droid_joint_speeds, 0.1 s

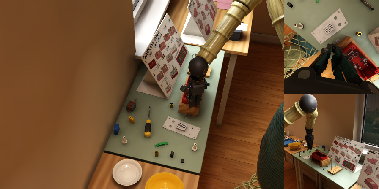R joints 136 42 41 132 -72 -59 35, 542 -171 152, -1 1 -100, 57 -82 -1, 11. Torso joints 624. Base. Camera 286 888 1393, 31 -60 -74, -91 -42 -4

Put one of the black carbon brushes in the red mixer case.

[0.18, 0.32, -0.34, -0.15, -0.03, -0.06, 0.41, 0.94, -0.001, 0.000, 0.000, 0.00]
